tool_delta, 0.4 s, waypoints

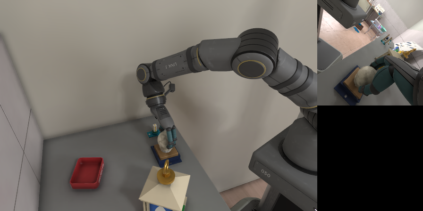R 23 509 535, 0 100 0, 40 0 -91, 49, tips 11 8 104, 18 70 105, 3 70 105. Base. Camera 580, 0 58 82, 100 1 0

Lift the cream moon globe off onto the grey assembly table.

R500500487500500500485t502518498i499489499m500494499 B500500500
